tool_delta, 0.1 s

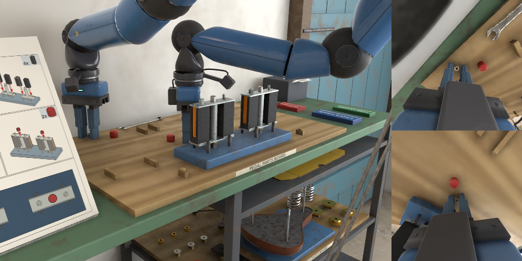R -14 286 868, 0 100 0, 3 0 100, 14. L -253 285 891, 0 100 0, 98 0 -21, 20. Base. Camera 311, 0 30 95, 100 -1 0

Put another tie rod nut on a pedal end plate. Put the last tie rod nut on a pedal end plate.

R500500500500500500491 L500500500500500500486 B500500500
